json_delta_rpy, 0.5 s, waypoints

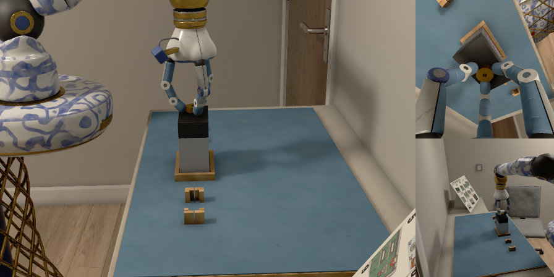R 475 -81 145, 0 0 -100, -66 76 0, 25, tips 0 -21 146, 17 11 147, -18 11 147. Camera 777 -1006 471, -26 89 -38, 96 28 -2

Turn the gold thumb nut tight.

{"arm": {"position": {"x": -0.3, "y": -1.3, "z": -0.9}, "rotation": {"roll": -0.1, "pitch": 0.1, "yaw": 0.2}, "grip": 0.23, "thumb": {"thumb_x": 0.0, "thumb_y": -3.9, "thumb_z": 0.0}, "index": {"index_x": 4.0, "index_y": 1.2, "index_z": 0.0}, "middle": {"middle_x": -3.5, "middle_y": 1.4, "middle_z": -1.1}}}
